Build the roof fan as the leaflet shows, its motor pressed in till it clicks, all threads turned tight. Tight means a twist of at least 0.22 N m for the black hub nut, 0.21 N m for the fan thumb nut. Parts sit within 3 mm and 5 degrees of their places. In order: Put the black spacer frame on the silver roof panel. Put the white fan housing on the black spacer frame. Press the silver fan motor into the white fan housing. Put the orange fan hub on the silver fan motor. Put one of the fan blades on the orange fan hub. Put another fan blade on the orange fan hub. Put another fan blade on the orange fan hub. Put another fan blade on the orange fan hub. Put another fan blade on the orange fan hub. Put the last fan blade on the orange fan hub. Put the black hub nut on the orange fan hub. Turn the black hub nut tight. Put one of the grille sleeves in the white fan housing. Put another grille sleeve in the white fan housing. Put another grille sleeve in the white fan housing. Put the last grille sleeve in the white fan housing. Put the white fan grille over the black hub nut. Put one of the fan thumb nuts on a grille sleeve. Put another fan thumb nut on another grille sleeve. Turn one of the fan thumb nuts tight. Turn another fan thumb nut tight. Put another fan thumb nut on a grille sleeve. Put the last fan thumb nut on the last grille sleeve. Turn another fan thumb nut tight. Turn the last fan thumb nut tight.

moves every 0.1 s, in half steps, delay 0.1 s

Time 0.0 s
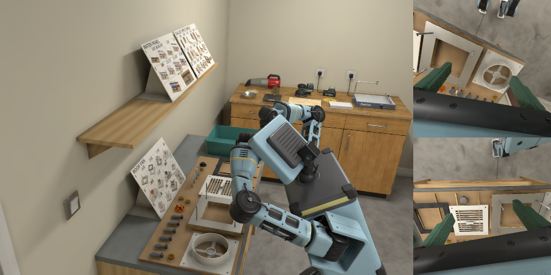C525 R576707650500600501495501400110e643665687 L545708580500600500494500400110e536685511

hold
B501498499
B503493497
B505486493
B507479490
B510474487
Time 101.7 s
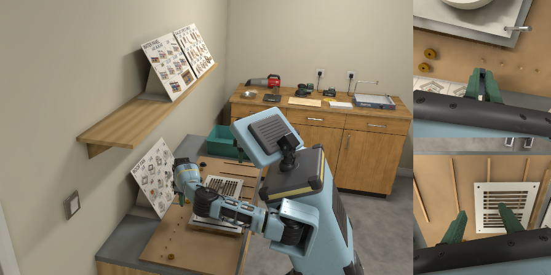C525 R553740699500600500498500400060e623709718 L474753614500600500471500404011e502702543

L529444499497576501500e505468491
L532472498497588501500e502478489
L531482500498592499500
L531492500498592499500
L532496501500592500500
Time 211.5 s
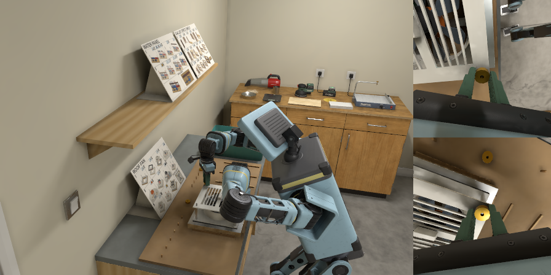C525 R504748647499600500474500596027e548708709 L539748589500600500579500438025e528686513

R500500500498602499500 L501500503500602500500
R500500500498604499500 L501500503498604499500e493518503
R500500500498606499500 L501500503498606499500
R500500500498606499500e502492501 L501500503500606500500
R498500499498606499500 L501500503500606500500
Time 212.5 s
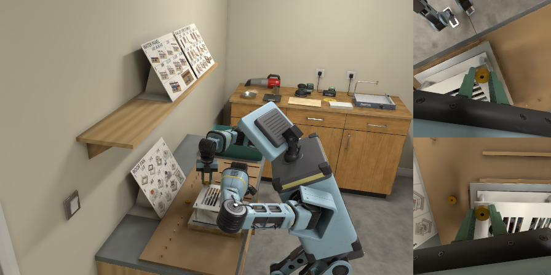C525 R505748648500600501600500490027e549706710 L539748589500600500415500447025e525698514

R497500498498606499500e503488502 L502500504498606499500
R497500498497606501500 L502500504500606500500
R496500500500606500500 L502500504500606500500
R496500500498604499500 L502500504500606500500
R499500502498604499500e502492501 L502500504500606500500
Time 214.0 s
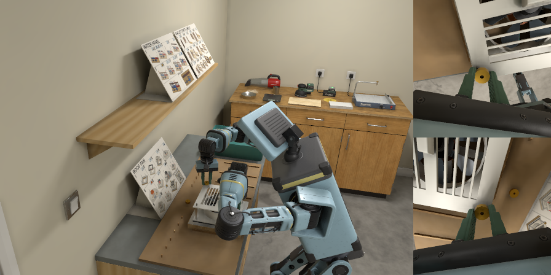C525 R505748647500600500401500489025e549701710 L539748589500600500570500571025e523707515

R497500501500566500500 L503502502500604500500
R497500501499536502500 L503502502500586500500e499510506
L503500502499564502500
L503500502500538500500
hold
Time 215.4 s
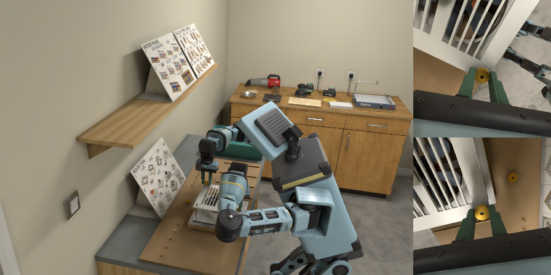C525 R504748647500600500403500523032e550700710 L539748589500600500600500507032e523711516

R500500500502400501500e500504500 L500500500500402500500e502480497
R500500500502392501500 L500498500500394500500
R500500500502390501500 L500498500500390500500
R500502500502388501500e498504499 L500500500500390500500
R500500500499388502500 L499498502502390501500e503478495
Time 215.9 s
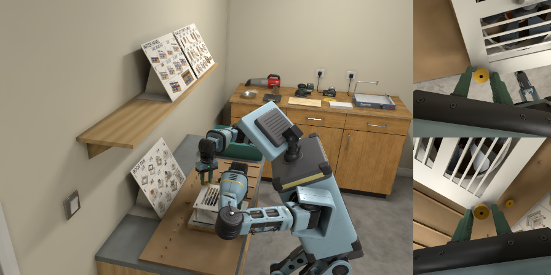C525 R504748648500600500422500438035e549702710 L539748589500600500558500582035e523707515

R501498498500390500500 L500498500502392501500
R500498500502390501500 L500498500500392500500
R500502500502388501500 L500502500501390498500e503484495
R500502500502388501500 L498500499502390501500
R502500501501388503500e500500500 L500500500502390501500
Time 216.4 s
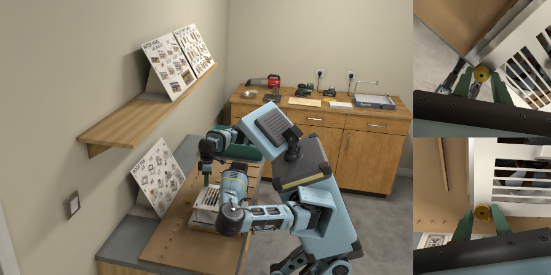C525 R504748647500600500514500401035e549704710 L539748589500600500461500592035e524702515

R500500500499390502500 L500500500500390500500
R500500500500390500500 L500500500501390498500e505478496
R500502500502390501500 L500500500503392499500
R500500500501388503500 L500498500502392501500
R500500500501388503500e500500500 L500500500500392500500e504478500
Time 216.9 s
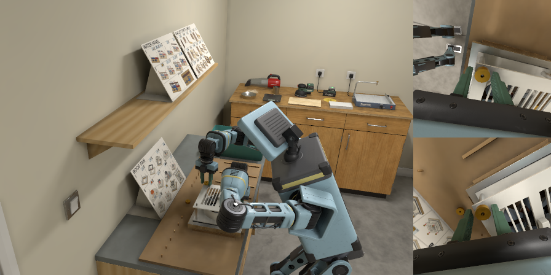C525 R504749647500600500592500461035e549706710 L539748589500600500401500514035e525697514

R500500500502390501500 L500500500501392498500
R500498500502390501500 L500500500503390499500
R500500500502390501500 L500500500500390500500e506476501
R500500500499388502500e498504499 L500500500500390500500
R502502501499388502500 L500498500502392501500
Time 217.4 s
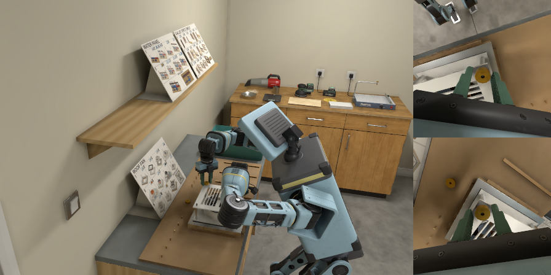C525 R504748647500600500581500559035e548707709 L539748589500600500436500423035e527692514

R500500500501390503500e500500500 L500498500503392499500
R500502500502390501500 L500500500503390499500
R498498499502388501500 L498500499502390501500e509474501
R500500500501388503500 L500500500500392500500
R500500500499392502500 L500500500501394498500e510474506
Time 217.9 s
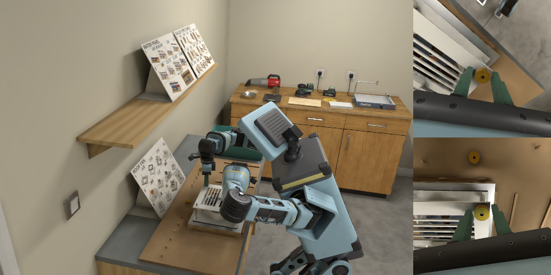C525 R504749647500600500490500599035e548708709 L539748589500600500532500405035e529686514

R502502501500410500500 L500502500503410499500
R500500500500432500500e500496500 L500500500502434501500
R500500500500464500500 L500498500500464500500
R500500500500488500500
L500500500
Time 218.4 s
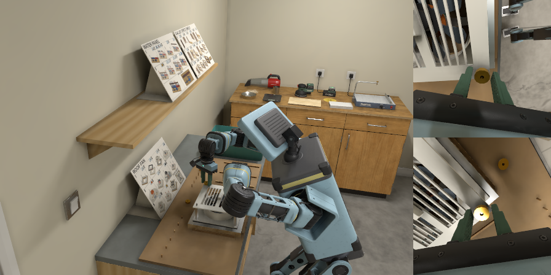C525 R504749647500600500427500568035e548708709 L539748589500600500586500449035e530681514

hold
R500500500500506500465 L500500500500504500465
R500500500500526500500 L500500500500524500500
R500500500500552500500 L500500500500550500500
R499500502500580500500 L498500499500578500500
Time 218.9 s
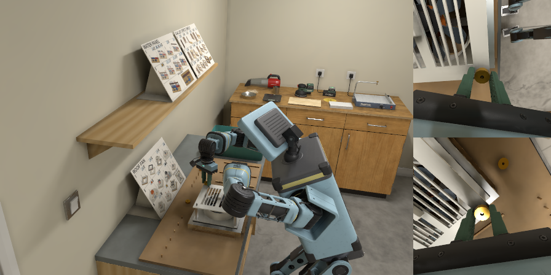C525 R505749647500600500432500573027e548709709 L539748589500600500582500443027e530681514

R499500502500600500500 L500500500500598500500e494518499
R499500502501610498500 L499502502499608502500
R499500502499610497500e502490501 L499502502497610501500
R499500502498610499500 L499502502497610501500
R499500502498612499500 L499502502498608499500
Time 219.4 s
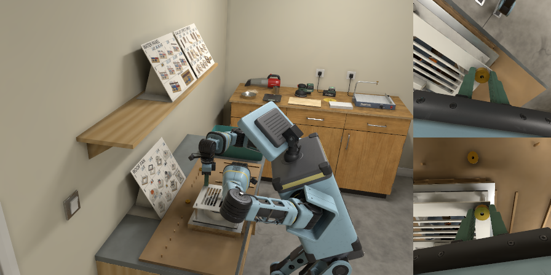C525 R504749647500600500514500599027e548708709 L539748589500600500508500400026e528687513

R499500502498612499500 L499502502498608499500
R497500501498612499500e500492500 L499502502497610501500e492518505
R499500502498612499500 L501502503499610502500
R499500502498612499500 L500502504499608502500
R499500502499610497500e502492501 L500502504497608501500
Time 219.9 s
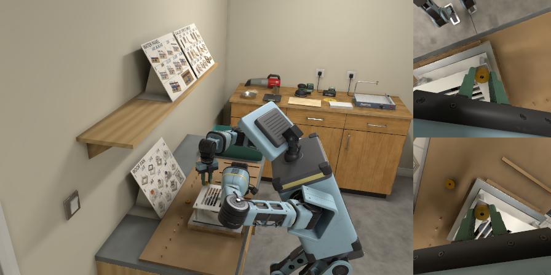C525 R505749647499600500593501538027e549707710 L539748589500600500420500440025e526693513

R497500501499610497500 L500502504497610501500
R497500501499612497500 L500502504500610500500e495518504
R497500501500612500500 L502502504500610500500
R497500501500612500500 L502502504500610500500
R497500501498612499500e502492501 L502502504500610500500e496516502
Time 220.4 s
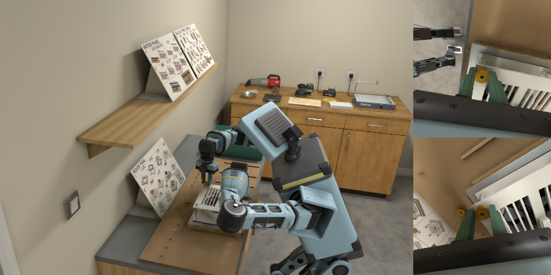C525 R505749647500600500580500440027e549705710 L539748588500600500407500536025e525699514

R497500501498610499500 L502502504500610500500
R497500501498610499500 L502502504498610499500
R497500501498612499500e502492501 L502502504498610499500
R497500501498612499500 L502502504498608499500
R497500501498612499500 L503502502500610500500e498514503
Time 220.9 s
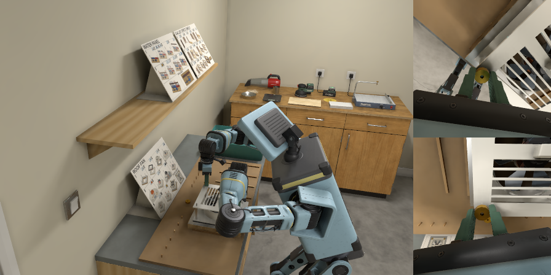C525 R505749647500600500489500401027e549704710 L539748589500600500482500598025e524704514

R497500501498612499500 L503502502500610500500
R497500501499612502500 L503502502498610499500
R496500502499610502500e503488502 L503502502497610501500
R496500502498610499500 L503502502497608501500
R496500502498608499500 L503502502498606499500
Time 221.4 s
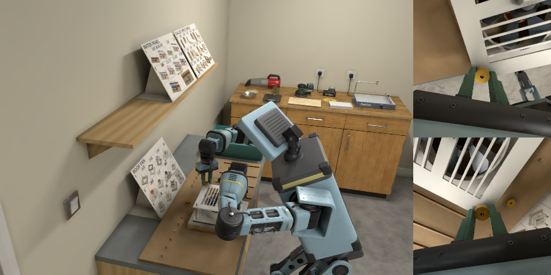C525 R505749647500600500409500458027e549702710 L539748589500600500574500567025e523708515

R497500501500592500500 L503502502498590499500
R497498501500568500500 L503502502500568500500
R497498501500538500500e503490502 L503502502500538500500
hold
hold
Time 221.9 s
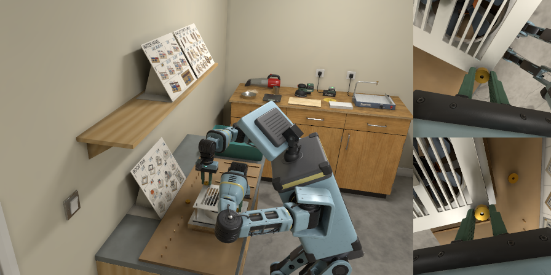C525 R505749647500600500404500529027e550701710 L539748589500600500600500503025e523712516

R500500500500500500500 L500500500
hold
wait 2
R499500502502474501510 L502502501500476500510
R497498501502446501508 L502502501500448500500e503468495
R497498501501418503500 L502502501500420500500e505458489
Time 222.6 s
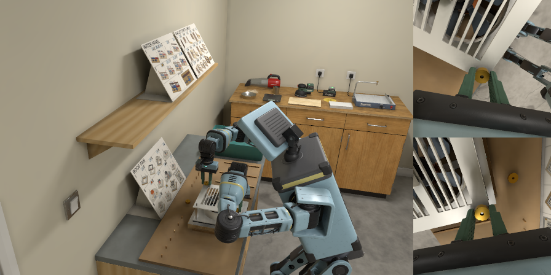C525 R505749647500600500403500523027e550700710 L539748589500600500600500509029e523712516

R500500500499400502500 L500498500500400500500
R502502501500392500500 L500500500500392500500
R500502500502390501500e498506499 L500500500500392500500e502482497
R498500499502388501500 L500500500502392501500
R500500500502388501500 L500498500502390501500
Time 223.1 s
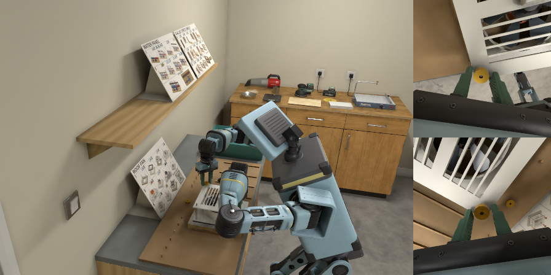C525 R504749648500600500421500438035e549702710 L539749589500600499556500583035e524704515

R500500500501388503500e500504500 L500500500502390501500e503480495
R500500500499388502500 L499500502500392500500
R500498500502390501500 L500500500501392498500
R500502500502390501500e498504499 L500500500503390499500e508480495
R501500498502388501500 L498500499502390501500
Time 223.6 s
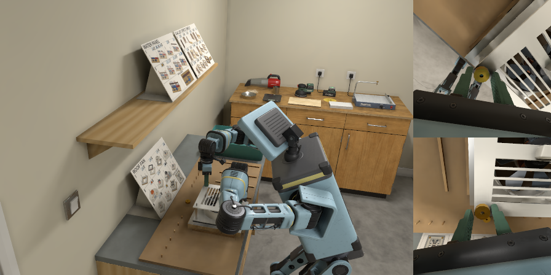C525 R504749648499600500513500401035e549704710 L539749589500600500460500591035e524700514

R502500501502388501500 L500500500500392500500
R500500500502388501500 L500500500501392498500
R500500500500390500500e500502500 L500500500500392500500
R500500500500390500500 L500500500500390500500
R500500500501390503500 L500500500502392501500
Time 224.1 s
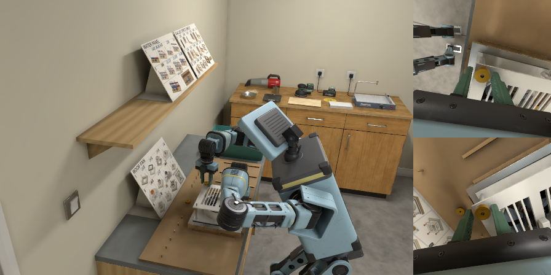C525 R504749647500600500592500461035e549706709 L539749589500600500401500514035e526695514

R500502500501388503500e498506499 L500500500502392501500
R500500500502388501500 L500500500503390499500
R500500500502390501500e500500500 L500500500503390499500e507478500
R500500500499390502500 L498498499500392500500
R500500500499388502500 L500500500500392500500e507474500
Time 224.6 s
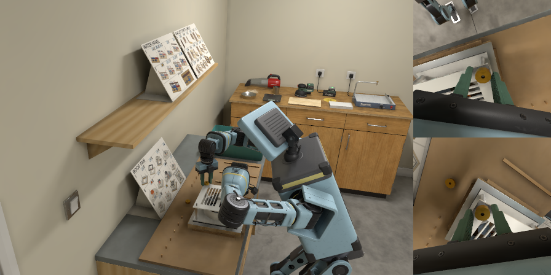C525 R504749647500600500581500559035e548707709 L539749589500600500436500423035e527691514

R500502500502388501500 L500500500503392499500
R500500500502390501500e500502500 L500498500503392499500
R500498500501390503500 L500500500502390501500
R500498500499388502500 L500500500502390501500e511472502
R500500500500392500500 L500500500500396500500e516458505
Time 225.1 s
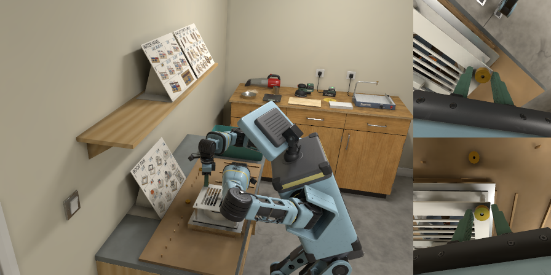C525 R504749647499600500491500600035e548708709 L539749589500600500532500405035e529685514

R500502500502410501500 L500498500501412498500
R500502500502432501500 L500500500502434501500
R500502500500462500500 L500502500502462501500
L500500500
hold
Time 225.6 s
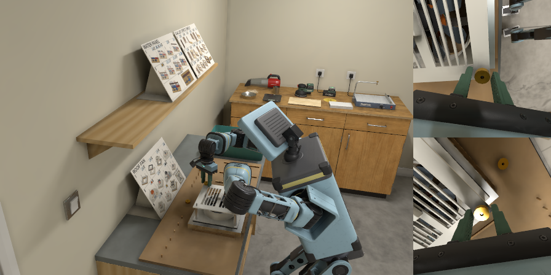C525 R504749647500600500427500569035e548709709 L539749589500600500586500449035e531678515

hold
R500498500500526500465e502492501 L500500500498526499465e500500500
R500500500500554500500 L500500500498554499500
R500500500500580500500 L500500500500580500500
R499500502498600499500e502492501 L497500501500598500500
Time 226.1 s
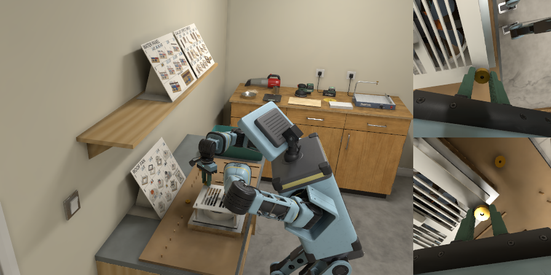C525 R504749647500600500441500581027e548709709 L539749589500600500575500434026e531679515

R499500502498610499500 L497500501500606500500
R499500502499612497500 L499500502500608500500
R500500500499610497500 L499500502497608501500e492520502
R500500500498610499500 L499500502497608501500
R500500500500612500500e502490501 L499500502497610501500
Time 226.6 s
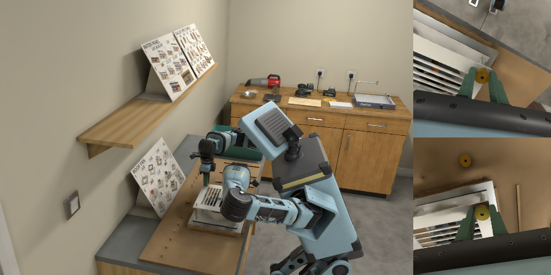C525 R504749647500600500535500594027e548708709 L539749589500600500488500401025e529686513

R500500500498612499500 L498500503500610500500
R500500500498610499500 L500500504498608499500
R498500499498610499500 L500500504497608501500e492518505
R498500499498610499500e502490501 L500500504500610500500
R498500499498612499500 L501500505500610500500
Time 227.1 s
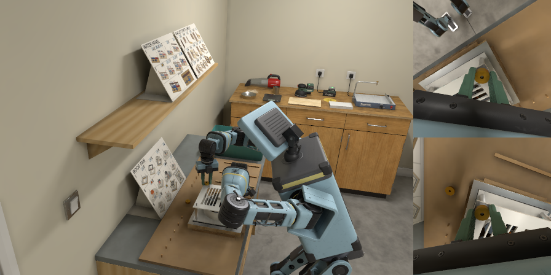C525 R505749648499600500598501518027e549707710 L539749588500600500410500457025e527692513

R498500499498612499500 L501500505500608500500
R497500501498612499500 L501500505500610500500
R497500501497610498500e500496500 L501500505500610500500e497518505
R497500501497612498500 L502500504500610500500
R497500501498612499500e502492501 L502500504500610500500
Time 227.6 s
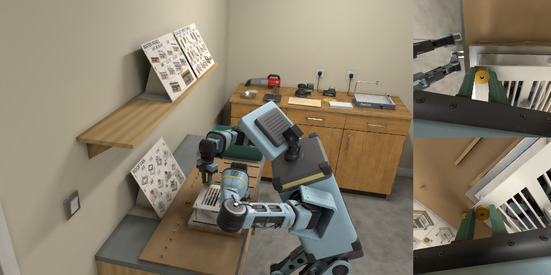C525 R505749647500600500566501425027e549705710 L539749588500600500416500554025e525697513

R497500501498612499500 L504500505498610499500
R497500501498612499500 L504500505497608501500
R497500501498612499500e502492501 L505502503498610499500e496514507
R497500501498610499500 L505502503498610499500
R496500502500612500500 L505502503498610499500
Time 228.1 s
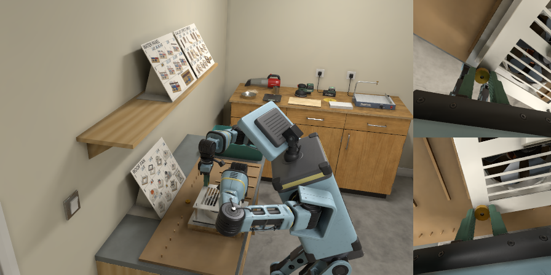C525 R505749647500600500469500405027e549704710 L539749589499600500502500600025e524702514

R496500502500612500500e503488502 L503502502498610499500
R496500502500612500500 L503502502498610499500
R496500502500612500500 L504502500498610499500e498514503
R496500502500608500500 L504502500498606499500
R496500502500590500500 L504502500498588499500
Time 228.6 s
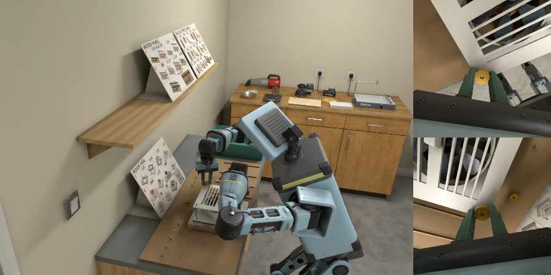C525 R505749647500600500402500478027e549701710 L539749589500600501586500551025e523707515

R496500502500568500500 L504502500497566501500
R498500503500538500500 L503502499497538501500
hold
hold
hold
